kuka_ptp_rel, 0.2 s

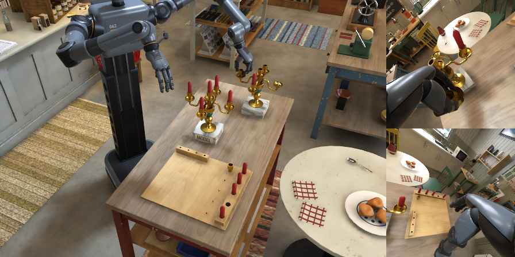R joints 79 45 -47 90 -123 91 -127, 607 -25 423, 0 0 -100, 100 0 0, 96, tips 17 -13 122, 29 106 123, 6 107 125, -18 107 121. L joints 35 115 -61 98 -83 44 -143, 447 520 240, -19 -13 -97, -80 -56 23, 25, tips 17 -25 124, 25 -66 125, 6 -67 125, -13 -42 59. Torso joints 796. Base. Camera 1781 -550 1205, -67 39 -63, 50 87 0

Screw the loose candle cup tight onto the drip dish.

L: PTP_REL {A1 -0.02, A2 -1.44, A3 2.92, A4 0.81, A5 -7.53, A6 8.31, A7 24.96}
L: GRIP(30.6)
L: SET_thumb({thumb_x -0.2, thumb_y 3.9, thumb_z 0.1})
L: SET_index({index_x 0.6, index_y -5.5, index_z 0.2})
L: SET_middle({middle_x 0.0, middle_y -3.9, middle_z 0.1})
